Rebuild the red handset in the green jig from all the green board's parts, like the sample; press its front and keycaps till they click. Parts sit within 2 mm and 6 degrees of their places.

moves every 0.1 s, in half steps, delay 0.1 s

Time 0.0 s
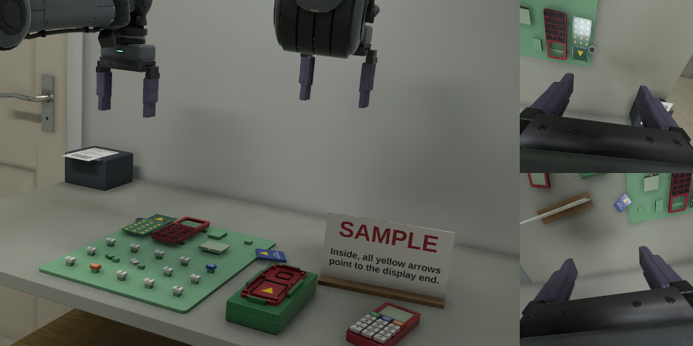C514 R534529511500600500408500540094e518493424 L438545543500600500408500540094e409501458

hold
B504496500
B513487500
B523476500
B531468500
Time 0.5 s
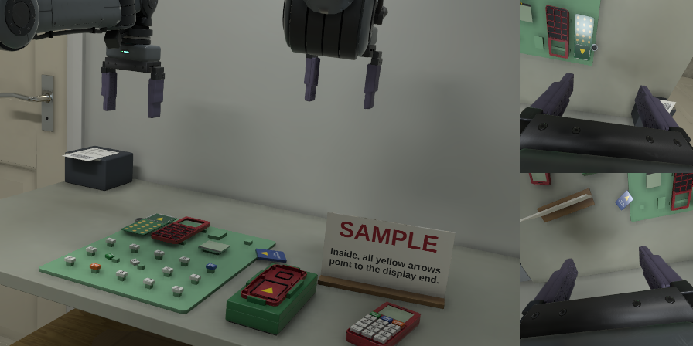C514 R538529513500600500408500540094e521493426 L443545545500600500408500540094e412501460

B534465500
B532468501
B524476501
B513487500
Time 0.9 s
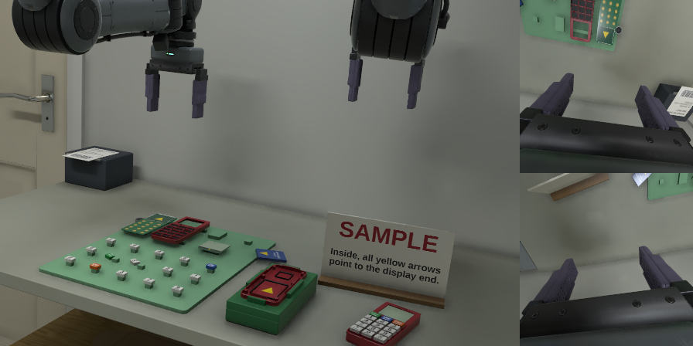C514 R558528521500600500408500540094e539493433 L462545553500600500408500540094e430501467

hold
hold
hold
hold
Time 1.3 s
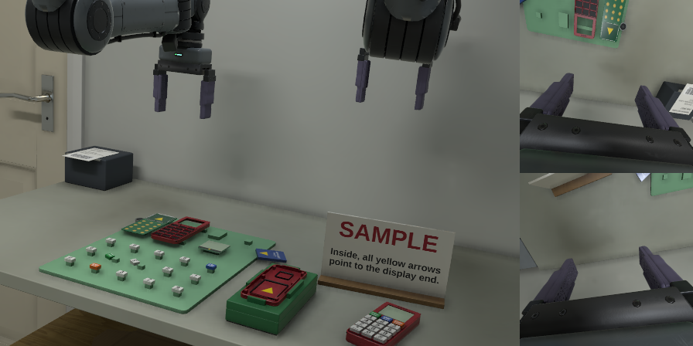C514 R560529521500600500408500540094e544493435 L464545553500600500408500540094e435501469

hold
hold
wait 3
R518484497503496488500 L489506489500518500460
R537468492508492476500 L477512478500538500460
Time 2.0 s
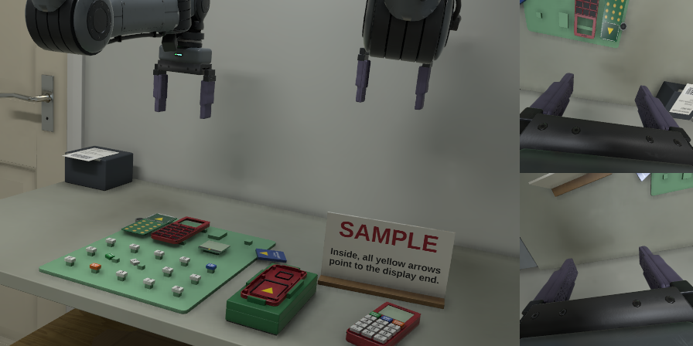C514 R560528521501600500408501539094e544493434 L464545553500600500409500541094e435501468

R541462489508490472500 L472526470500552500460
R541462491508490474500 L470538470500560500500
R540460495510490475500 L470546472500564500460
R541460493510490473500 L472548476500566500460
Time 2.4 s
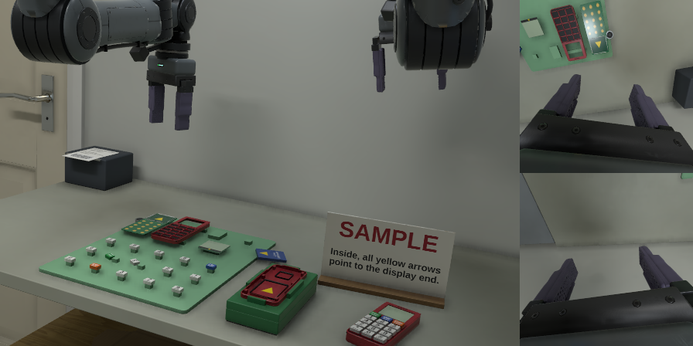C514 R570520519521597508407517533094e552494430 L458552547500600500434500575067e432504461

R541460493508490472500 L476550476500566500469
R539462493508490474500 L477552478500566500500
R524478496 L479556481500566500500
R506494498500498496500 L481556483500566500500
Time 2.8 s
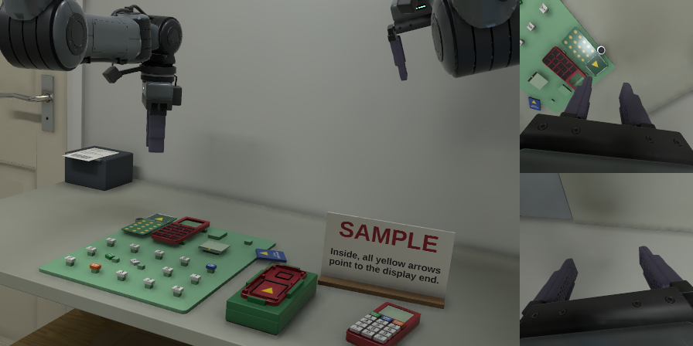C514 R578511518539591516410534528094e562494426 L452563542500600500479500598036e430506456

L483556487500566500500e469498508
R500500500 L485554489500564500500e465496516
L489546491500552500500
L495538492500536498500
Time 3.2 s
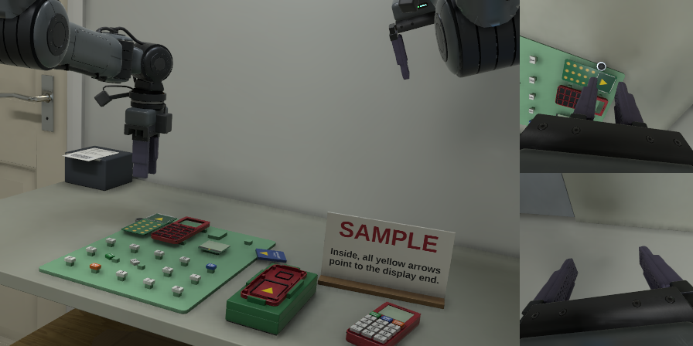C514 R578511518539591516410534527094e563494425 L449576539499600500528500596029e423506457

L498536498500520498500
L500538500
L500524502
hold
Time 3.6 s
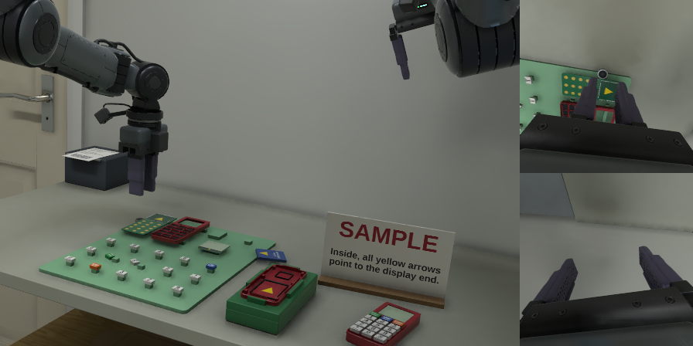C514 R578511518539591516410534527094e563494425 L448584538500600500540500592029e419505460

hold
L500500498
L500504498
L496518498
L492534497
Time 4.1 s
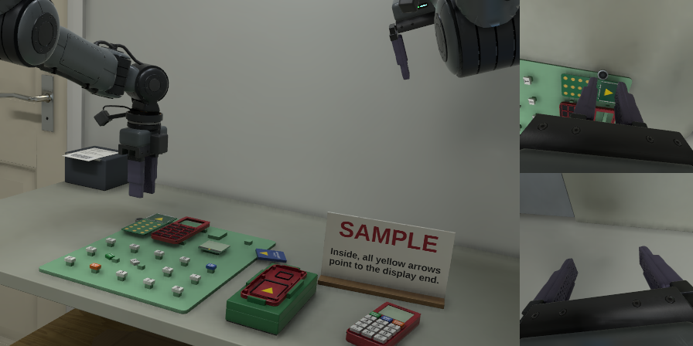C514 R578511518539591516410534527094e563494425 L448584538500600500540500592029e418505460

L490542495
L492542495
L496532498500498500500
L498522500
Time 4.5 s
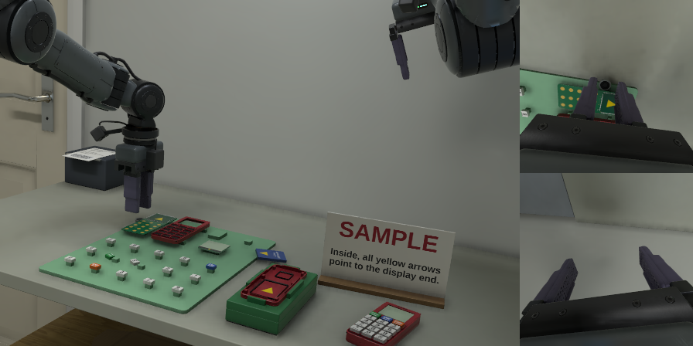C514 R578511518539591516410534527094e563494425 L447593537500600500540500592029e416504462

L500516500
L500512500
hold
hold
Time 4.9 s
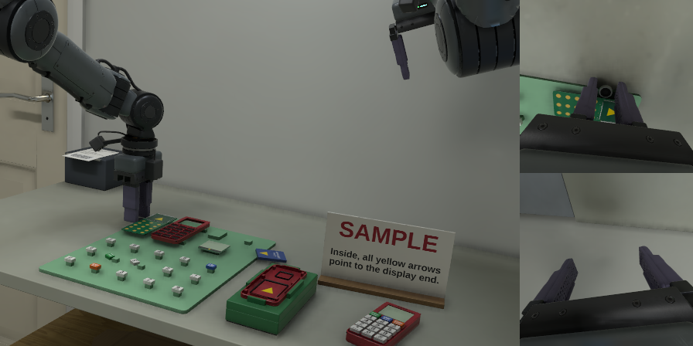C514 R578511518539591516410534527094e563494425 L446597537500600500539500592029e416504464

hold
hold
L500500500500500500484
hold
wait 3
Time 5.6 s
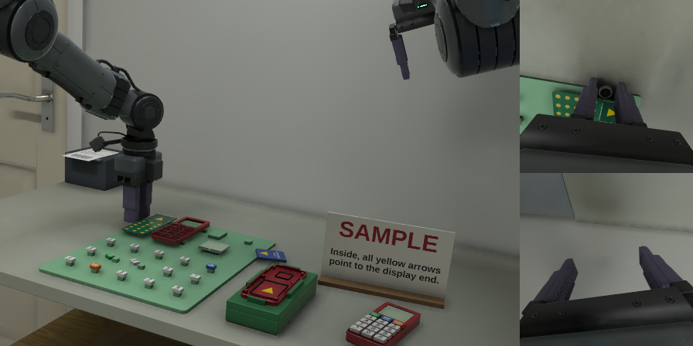C514 R578511518539591516410534527094e563494425 L446597537500600500539500592027e416504464

hold
hold
L500500500500500500493
hold
L500500500500500500504
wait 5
L496500502
L492498503
L492486503
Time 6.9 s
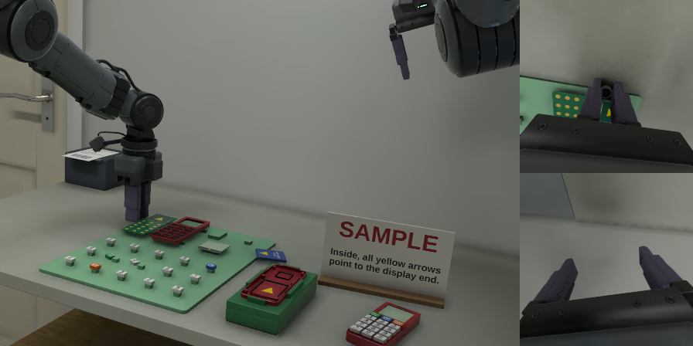C514 R578511518539591516410534527094e563494425 L446597538500600500539500592019e416504464

L500474498
L519474481500488500500
L539478463500476500500
L554480444500466500500
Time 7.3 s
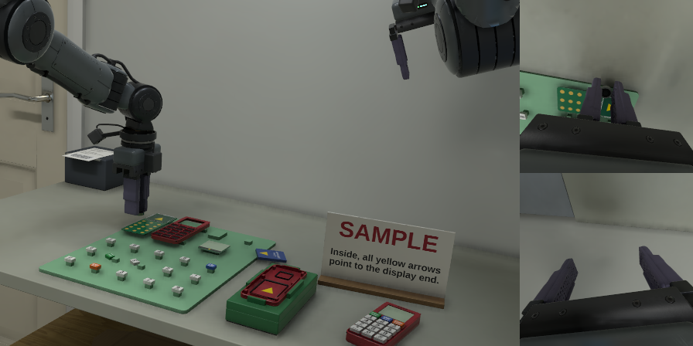C514 R578511518539591516410534527094e563494425 L447593536500600500536500593019e416505461

L565480434500458500500
L569482429500456500500
L571482429500456500500
L571484429498456500500
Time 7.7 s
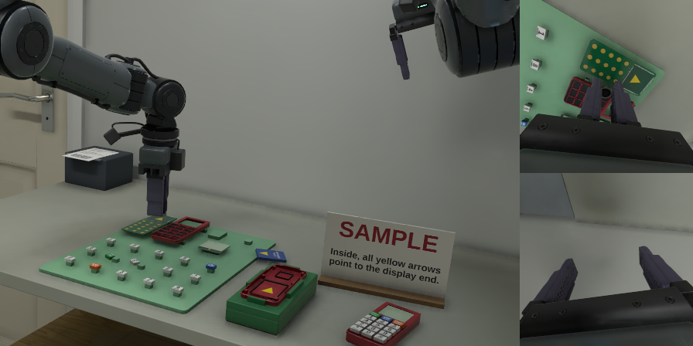C514 R578511518539591516410534527094e563494425 L460588522500600500507500600019e420509446

L571486429498456500500
L571486429500456500500
L569488427500456500500
L569490427500456500500
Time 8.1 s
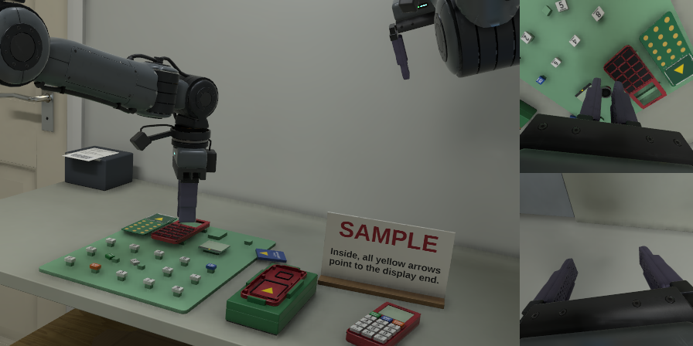C514 R578511518539591516410534527094e563494425 L476585506500600500472500596019e422510436

L571490429500456500500
L571490429500456500500
L571492429498456500500
L571494429498456500500
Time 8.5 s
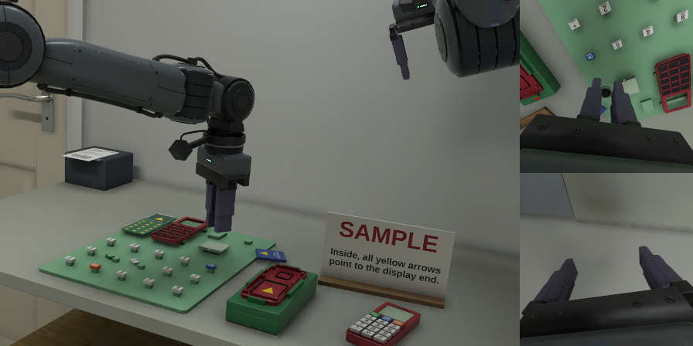C514 R578511518539591516410534527094e563494425 L491582490500600500442500581019e423510433

L573494429500458500500
L571496427500458500500
L567496428500458500500
L556498442500464500500
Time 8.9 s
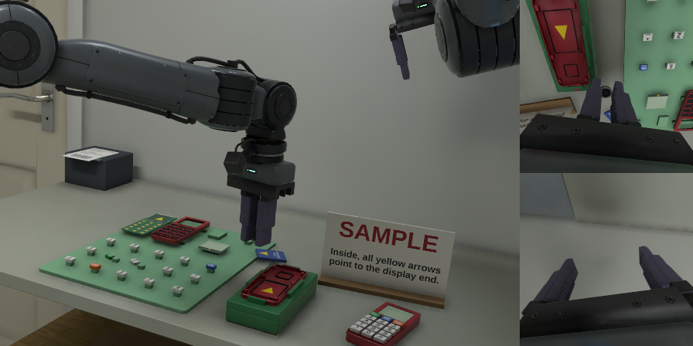C514 R578511518539591516410534527094e563494425 L507581474500600500418500557019e429510433

L541502461500474500500
L521514479
L507522492500496498500
L498516500
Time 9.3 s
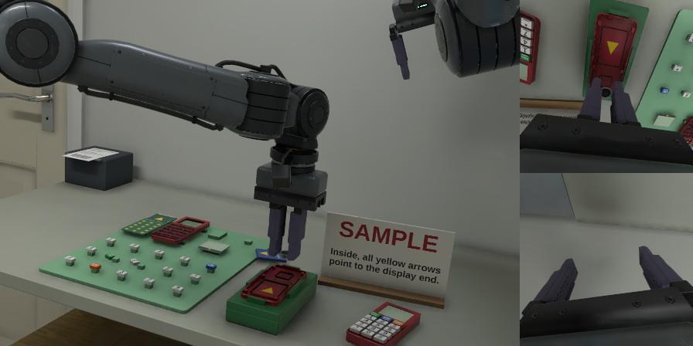C514 R578511518539591516410534527094e563494425 L517582464500600500408500540019e436509432

R500500500
hold
hold
L500514500500500502500
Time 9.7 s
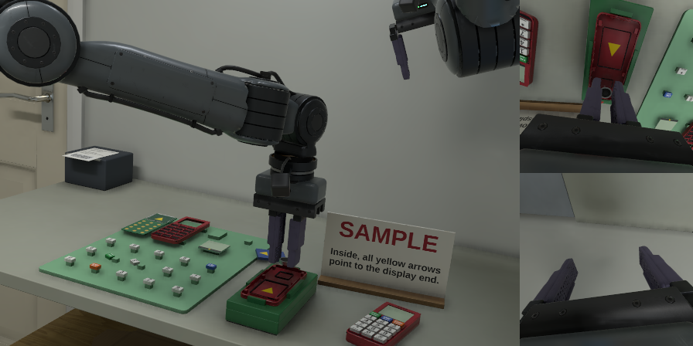C514 R578511518539591516410534527094e563494425 L516584464501600500408500539019e436509431

L500526502
L502524502
L500516500
L500510500
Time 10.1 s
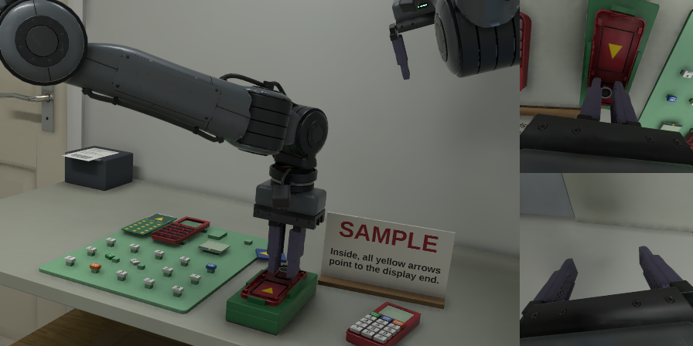C514 R578511518539591516410534527094e563494425 L516589465500600500408500539019e438508431

L500506500500502500510
L500504500500502500505
hold
hold
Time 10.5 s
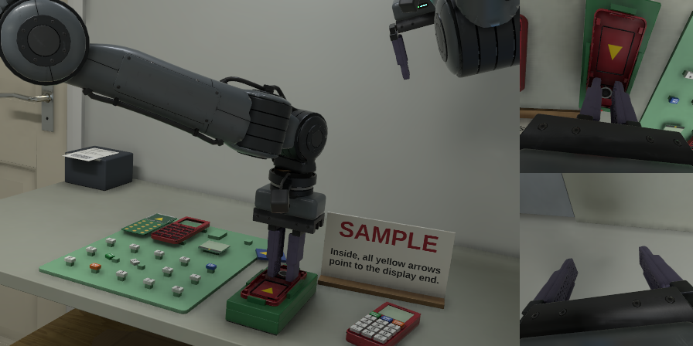C514 R578511518539591516410534527094e563494425 L516590465500600500408500540019e439508430

hold
hold
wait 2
L500488500
L500478500
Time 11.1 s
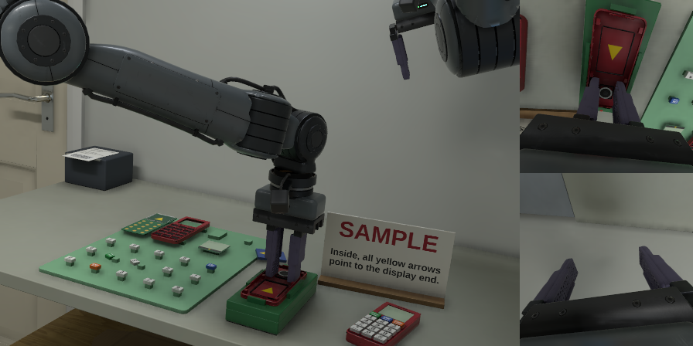C514 R578511518539591516410534527094e563494425 L516590465500600500408500540024e439508430

L500484500
Le491502509
Le487502513
L498500504500498500537e487502515
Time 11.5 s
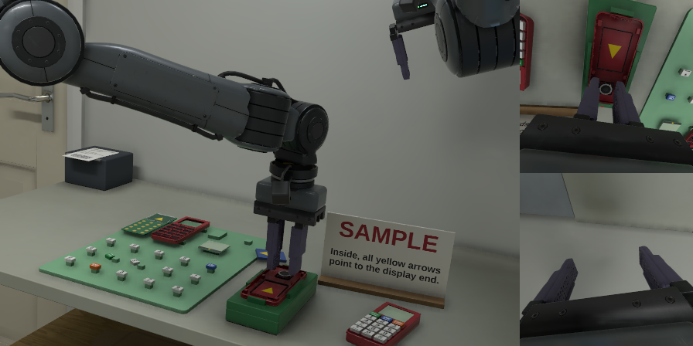C514 R578511518539591516410534527094e563494425 L517587464500600500408500540024e437509431

L485496511500492502500e479504515
L462490527502484504500
L448486553506476504500
L447490575508470507500
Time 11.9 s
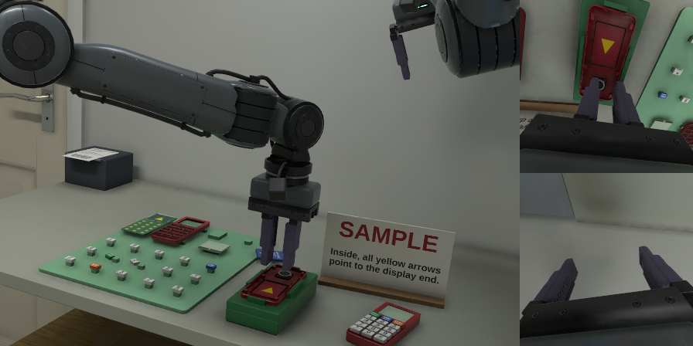C514 R578511518539591516410534527094e563494425 L513586468498600501406498534024e432509435

L464496592510466507500
L485504601510464507500
L511512601510464507500
L534518595510466505500
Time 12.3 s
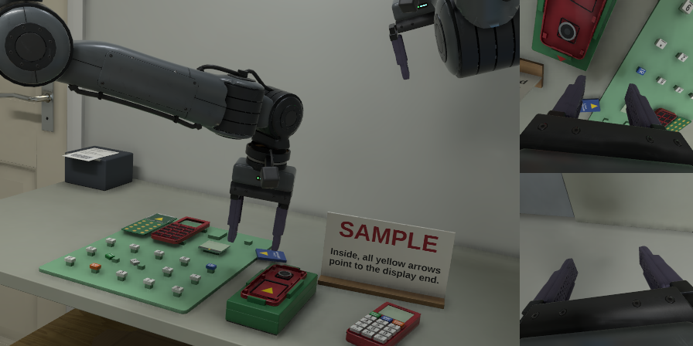C514 R578511518539591516410534527094e563494425 L504585487492599506401492509061e432509442

L543518573510472505500
L541516547508478503500
L526518524506488500500e542480525
L509522509504496500500e517490515
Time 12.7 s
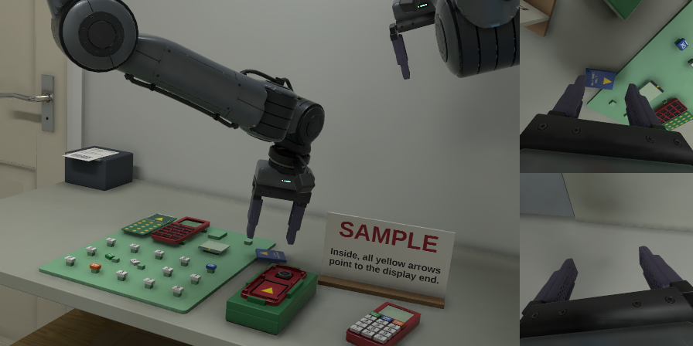C514 R578511518539591516410534527094e563494425 L513589503487599510402489486061e449503452

L498518502e506496506
Le500500502
hold
hold
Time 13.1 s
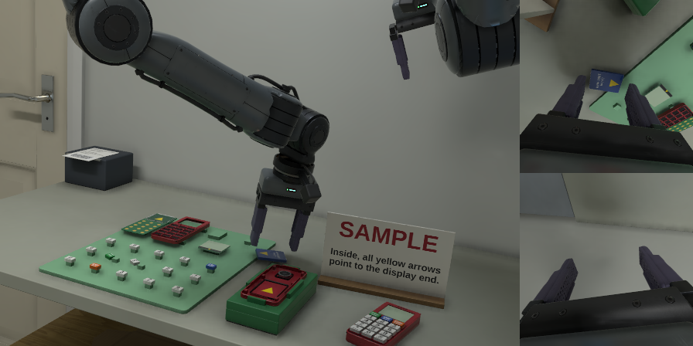C514 R578511518539591516410534527094e563494425 L514592504487598512402488484061e452502454

hold
hold
Le491502511
Le485502517
Le487500517
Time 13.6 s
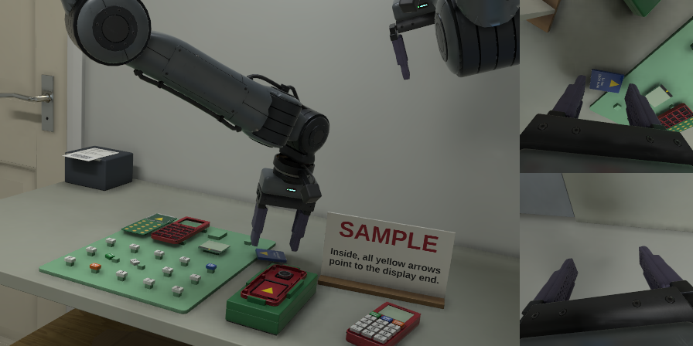C514 R578511518539591516410534527094e563494425 L514592504487598512402489484061e450502455

L500504502494500500500
L500510504488500497500e507496511
L500516502488500495500e509496511
L496518502
